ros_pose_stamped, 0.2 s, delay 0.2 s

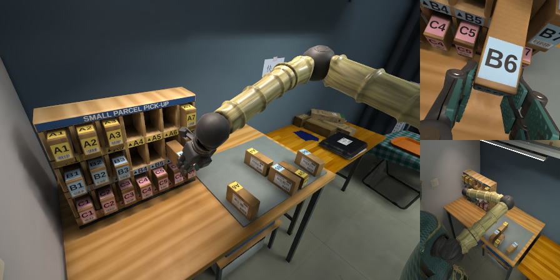R 777 27 213, 52 -16 -84, -29 -96 0, 42. Base. Camera 393 433 649, 51 -69 -51, -79 -61 4
pose: {position: {x: 0.7765, y: 0.0271, z: 0.2132}, orientation: {x: 0.950, y: -0.138, z: 0.277, w: 0.042}}
gripper: {position: 0.0422}
base: {forward: 0.0000, left: 0.0000, turn_left: 0.000}

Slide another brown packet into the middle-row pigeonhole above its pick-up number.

pose: {position: {x: 0.8342, y: 0.0095, z: 0.2130}, orientation: {x: 0.949, y: -0.139, z: 0.281, w: 0.043}}
gripper: {position: 0.0384}
base: {forward: -0.0001, left: 0.0000, turn_left: 0.000}
